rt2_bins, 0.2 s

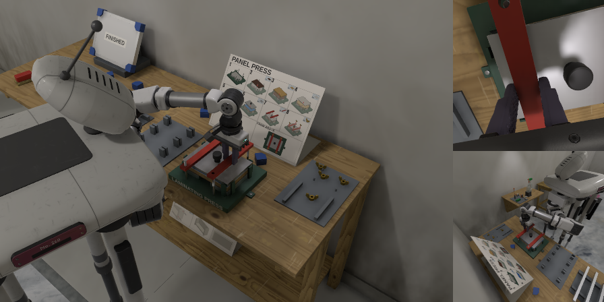R 586 46 119, 0 1 -100, -26 97 1, 26. Base. Camera -38 -783 1029, 45 62 -65, 80 -59 -1

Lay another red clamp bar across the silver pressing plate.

0 128 127 122 128 128 128 217 128 128 128
